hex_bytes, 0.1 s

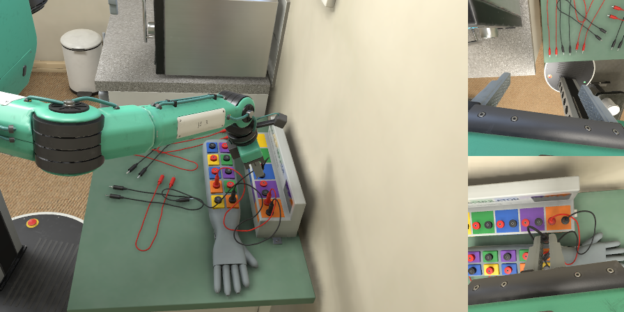R 130 736 773, 38 92 9, 22 1 -98, 11. L -270 519 1191, 0 100 0, -12 0 -99, 110. Camera 931, 6 67 74, 100 -10 0

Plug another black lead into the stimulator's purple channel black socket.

8027B38F47D68D1850FFC800800800800800800000
